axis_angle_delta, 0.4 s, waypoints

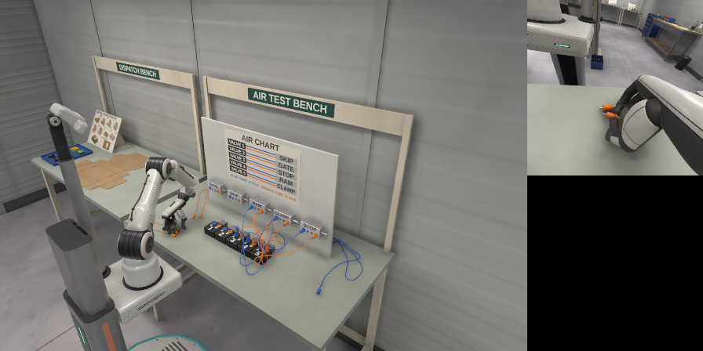R 410 282 849, -15 -34 -93, -93 37 1, 0, tips 26 51 154, 26 80 156, 9 63 89, -14 60 80, -31 59 72. Base. Camera -438 -1215 2063, 64 61 -46, 68 -73 -2

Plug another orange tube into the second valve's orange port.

position: 0.0 0.0 2.9; thumb: 0.0 1.0 -0.4; index: 0.2 -0.9 -0.4; middle: 0.0 0.1 -0.1; ring: -0.1 0.1 -0.2; little: 0.0 0.1 -0.1
base: 0.0 0.0 0.0
